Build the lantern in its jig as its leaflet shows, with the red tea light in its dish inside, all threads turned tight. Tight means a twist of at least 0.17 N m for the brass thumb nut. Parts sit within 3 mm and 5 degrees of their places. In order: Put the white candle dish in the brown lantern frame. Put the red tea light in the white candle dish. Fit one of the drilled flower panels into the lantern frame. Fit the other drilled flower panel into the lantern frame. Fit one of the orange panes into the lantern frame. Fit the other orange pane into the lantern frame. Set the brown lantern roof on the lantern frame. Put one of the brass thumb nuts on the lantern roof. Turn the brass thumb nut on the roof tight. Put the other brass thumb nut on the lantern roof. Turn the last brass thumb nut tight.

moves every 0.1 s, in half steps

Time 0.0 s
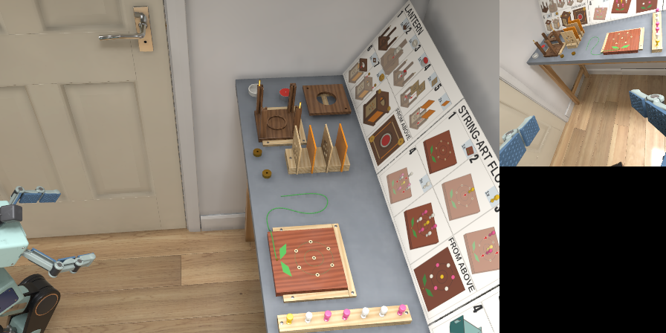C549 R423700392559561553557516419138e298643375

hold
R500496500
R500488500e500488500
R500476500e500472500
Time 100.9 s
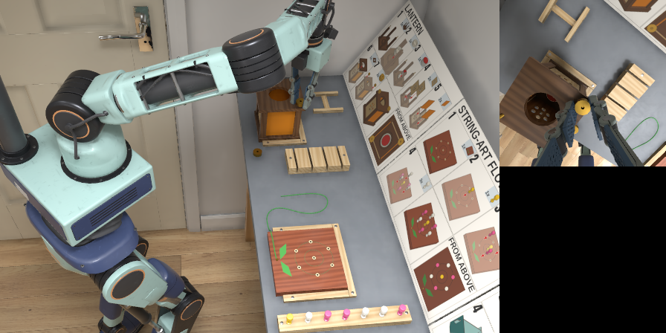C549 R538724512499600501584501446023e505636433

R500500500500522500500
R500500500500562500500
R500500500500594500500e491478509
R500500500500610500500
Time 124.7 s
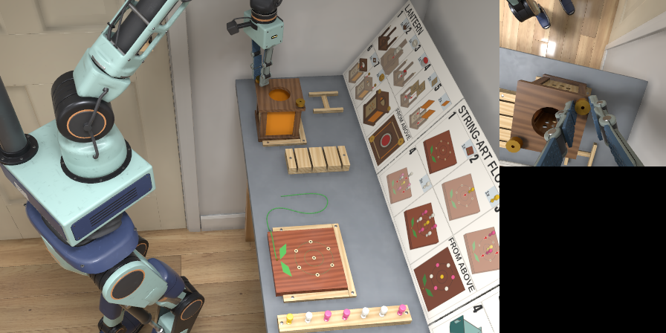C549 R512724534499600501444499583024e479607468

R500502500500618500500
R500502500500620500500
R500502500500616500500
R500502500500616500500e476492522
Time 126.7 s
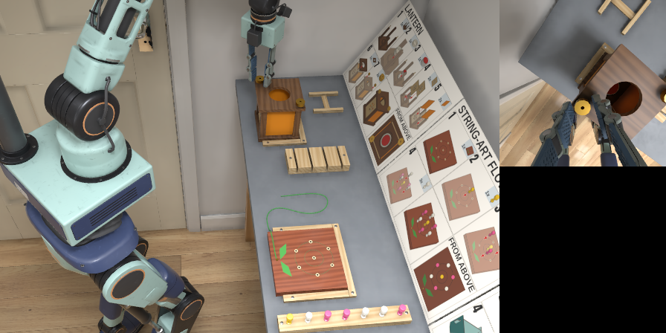C549 R511725534499600500585501448034e462603484

R500498500500454500500
R500498500500412500500
R500498500500390500500
R500498500500384500500
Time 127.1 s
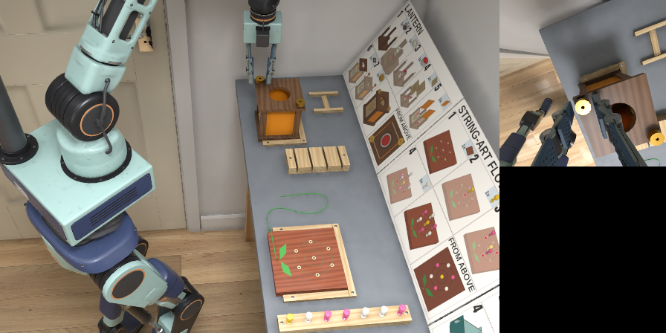C549 R511725534500600500600500500034e464602481

R500500500500384500500
R500500500498384501500e530506475
R500500500498384501500
R503500501501382502500
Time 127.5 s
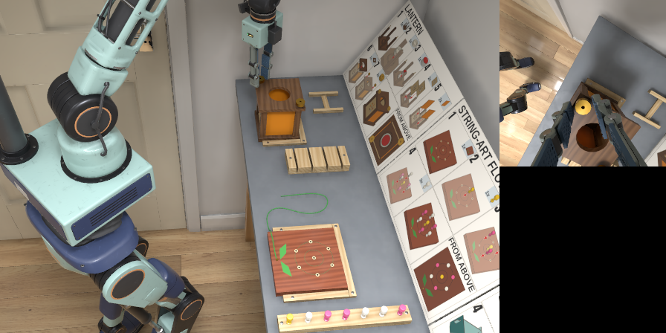C549 R511724534500600500564500577034e470603476

R500502500501382502500
R500502500498384501500
R498500501498382501500e530512475
R500500500500384500500
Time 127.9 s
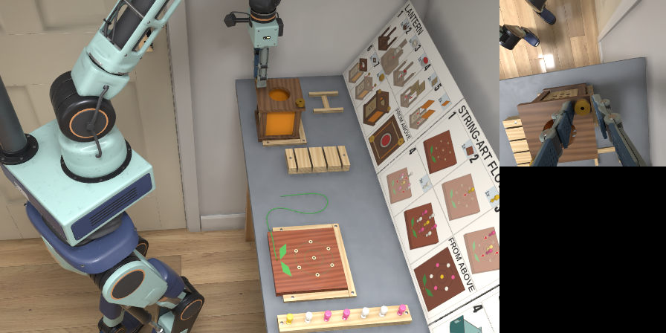C549 R511724534499600500470500595034e475605471

R502500499500386500500
R500500500500384500500
R500500500498384501500e531518474
R499502498498384501500
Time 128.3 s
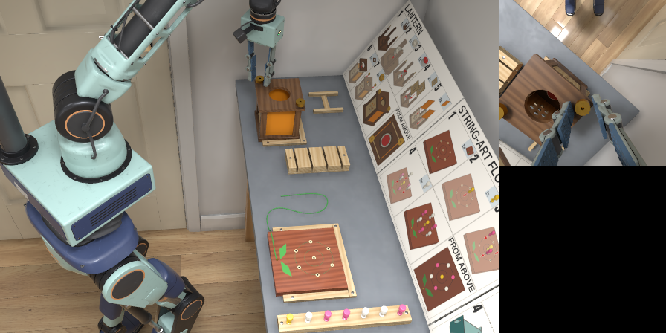C549 R511724534500600500412500548034e481608466

R500500500500382500500
R498500501500382500500
R500500500498384501500e534526475
R502502499498386501500
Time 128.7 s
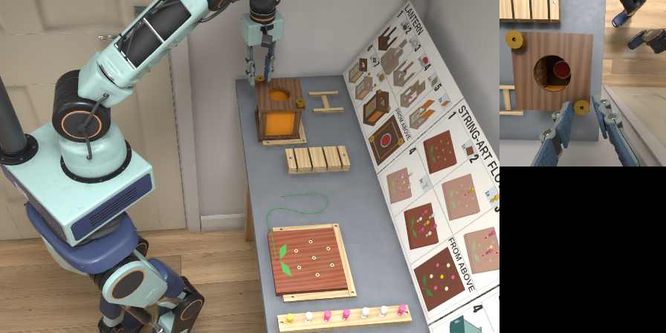C549 R511724534500600500407500463034e488612460

R502502499501382502500
R498500501501382502500
R498500501500382500500e530532479
R500500500499384498500
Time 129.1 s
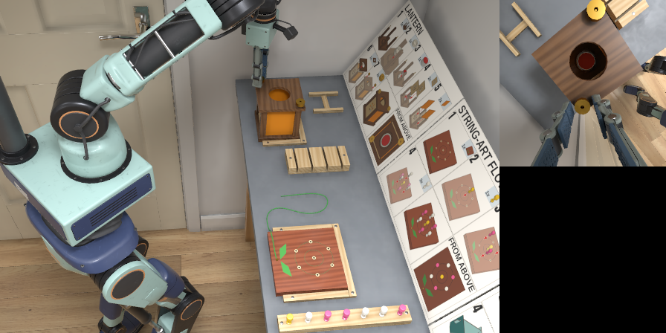C549 R511724534499600501470500404034e494619455

R502502499500384500500
R500500500500382500500e527536483
R500500500498382501500
R500500500498382501500
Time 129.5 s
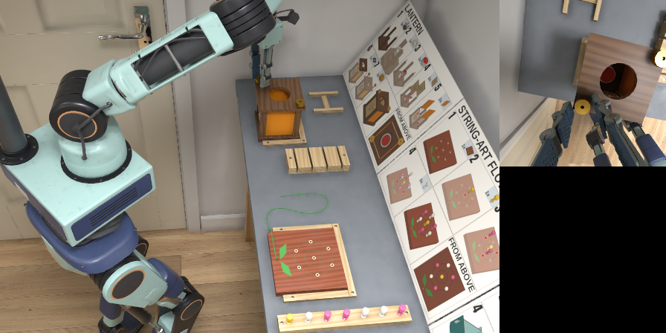C549 R511724534499600500555501416034e499626451

R500500500500386500500e522534486
R500502500500398500500
R500502500500438500500
R500500500500476500500
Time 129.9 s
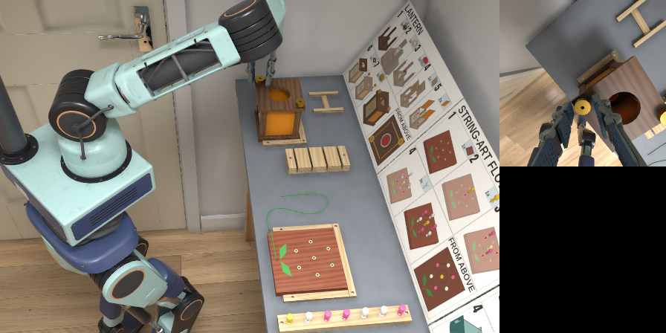C549 R512724534500600500596501471034e503632449

hold
hold
R501500502500502500486
hold
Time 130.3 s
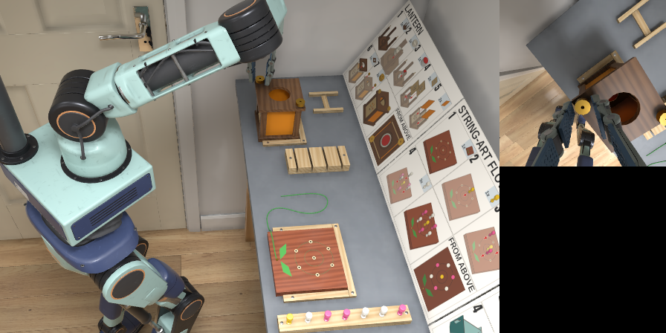C549 R512724534500600500596501473031e503631449

hold
hold
R500500500500508500500
R498500501500546500495
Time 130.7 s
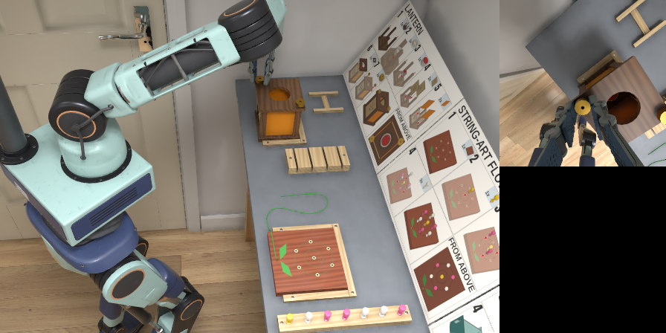C549 R512724534500600500596501471024e503631449

R498500501500588500500e488478507
R497500499500610500500
R499500498500616500500
R500500500500616500500
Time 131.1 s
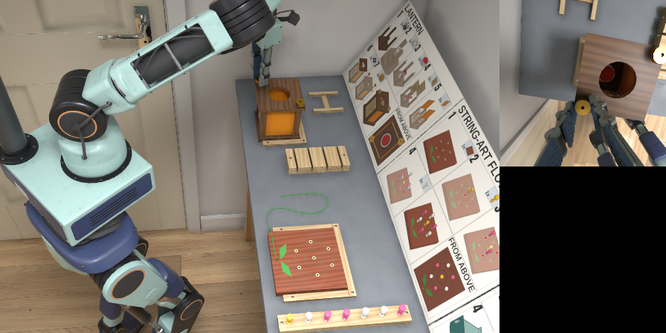C549 R512724534499600500551501414024e499625452

R500500500500618500500e476470515
R500500500499616498500
R500500500499616498500
R500500500502616499500e476470518
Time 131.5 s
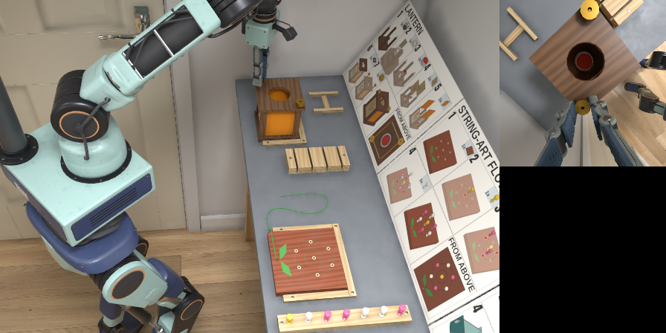C549 R511724534499600500465500406024e493618456

R500500500502616499500
R500500500500616500500
R500500500500616500500
R500500500500618500500e472478524
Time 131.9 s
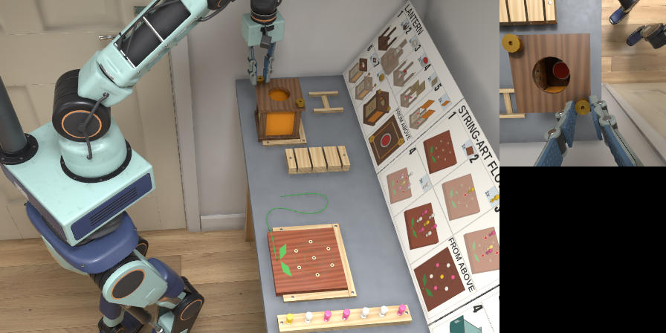C549 R511724534499600501402499478024e487612460

R500500500499616498500
R500500500500616500500
R500500500500618500500
R500500500500616500500e474486523
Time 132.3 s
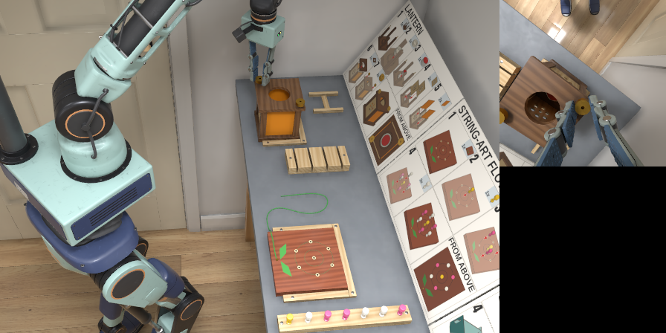C549 R511724534499600501415499553024e481607466

R500500500500616500500
R500500500500616500500
R500500500499616498500
R500500500499616498500e476492522
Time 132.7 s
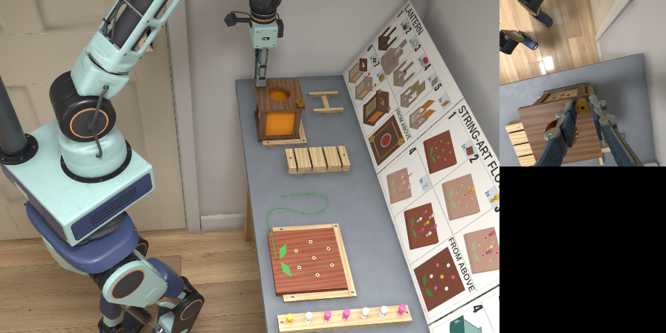C549 R511725534499600500496500600024e475605471

R500500500500616500500
R500500500500618500500
R500500500500616500500
R500500500500614500500
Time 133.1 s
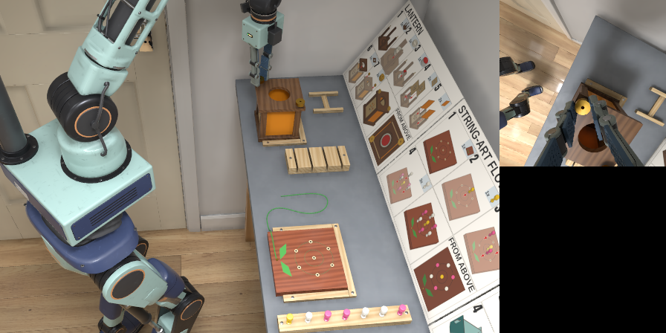C549 R511725534499600500568501574024e470603476

R500500500500616500500
R500500500499618498500
R500500500499618498500e478498521
R500500500499616498500
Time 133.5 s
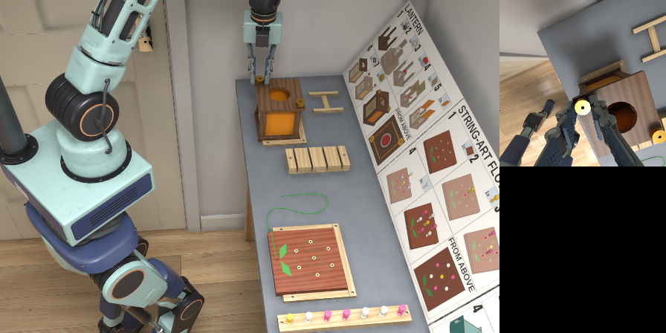C549 R511725534499600500599501485023e465603481

R500500500500606500500
R500500500500564500500
R500500500499522498500
hold
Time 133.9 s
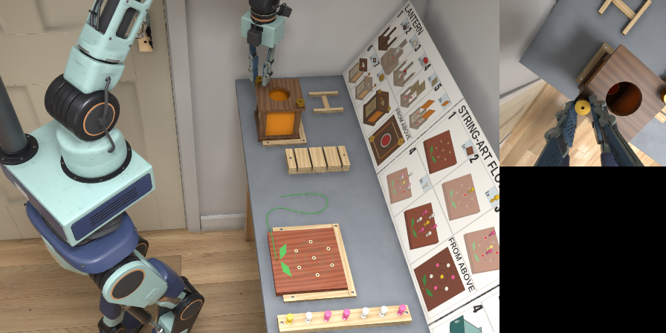C549 R511725534499600500585501448023e462603484

R500500500500500500500
hold
R500500500500500500510
hold
